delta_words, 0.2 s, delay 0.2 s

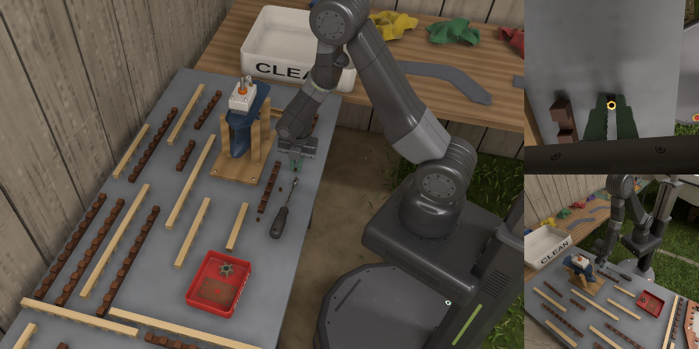R 107 1100 1021, 0 100 0, 96 0 -28, 9. Base. Camera 1115, 0 74 67, 100 0 0

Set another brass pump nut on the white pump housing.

R up 9 away 1 close 9
